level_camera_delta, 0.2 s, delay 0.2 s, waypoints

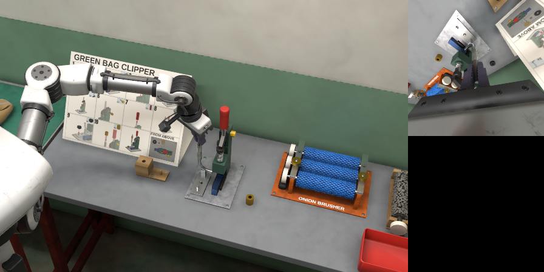R -5 1116 1171, 20 96 18, -67 0 74, 10. Base. Camera 1291, 0 69 73, 100 -1 0

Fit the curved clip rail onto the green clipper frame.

R499505501501500500491
